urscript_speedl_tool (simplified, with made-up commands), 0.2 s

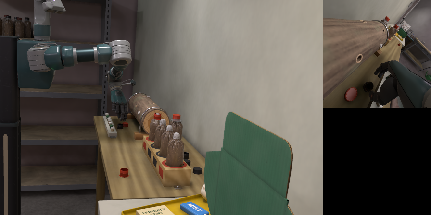R -178 429 1806, 0 100 0, 40 0 -92, 48, tips 15 16 124, 24 78 125, 6 78 125, -10 40 66, -22 39 60. Base. Camera 489, 1 20 98, 100 -7 0

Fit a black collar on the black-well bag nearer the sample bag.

speedl(in_tool([-0.001, -0.003, 0.035, 0.00, 0.00, 0.00]), a=5)
rq_move(128)
set_thumb([0.000, 0.000, 0.000])
set_index([0.000, 0.000, 0.000])
set_middle([0.000, 0.000, 0.000])
set_ring([0.000, 0.000, 0.000])
set_little([0.000, 0.000, 0.000])
set_base([0.000, 0.000, 0.00])
